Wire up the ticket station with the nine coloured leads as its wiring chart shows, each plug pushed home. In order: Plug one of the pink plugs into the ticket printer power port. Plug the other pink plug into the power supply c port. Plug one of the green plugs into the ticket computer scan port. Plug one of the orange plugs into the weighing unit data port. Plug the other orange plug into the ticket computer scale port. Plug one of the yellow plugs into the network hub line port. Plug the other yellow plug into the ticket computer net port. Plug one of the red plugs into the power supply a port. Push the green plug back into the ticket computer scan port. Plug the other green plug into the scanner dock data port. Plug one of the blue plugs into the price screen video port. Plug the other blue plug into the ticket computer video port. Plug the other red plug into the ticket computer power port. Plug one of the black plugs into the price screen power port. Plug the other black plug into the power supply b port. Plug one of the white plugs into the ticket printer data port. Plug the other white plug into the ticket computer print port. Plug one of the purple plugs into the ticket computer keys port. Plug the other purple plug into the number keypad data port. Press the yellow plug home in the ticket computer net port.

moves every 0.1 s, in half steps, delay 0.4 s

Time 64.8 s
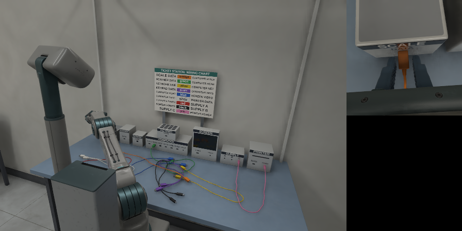C519 R389664593519581555594500467026e420603485

R615498412478552514500
R618502414481554515500
R617500413483554518500
R613502413484552520500
R614502415486552519500
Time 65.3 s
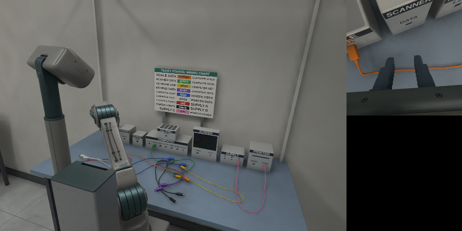C519 R409657572528589536579500439031e428584475

R614502415489552517500
R613500418493552514500
R613498418497552509500
R615498419498552504500
R615498419498552497500
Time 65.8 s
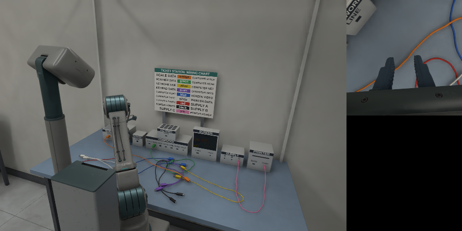C519 R438657550524596512543501410031e443569465

R617500420498552489500
R616498418497552485500
R616498418495552482500
R616496418494552480500
R616498418492550481500
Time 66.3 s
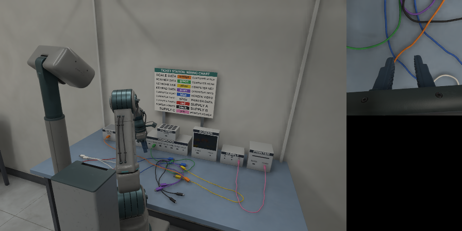C519 R468657530522598500498500400031e454560453

R615498417491550482500
R612500419489550483500
R602506425490546485500
R587514435489538488500
R567524449492530491500
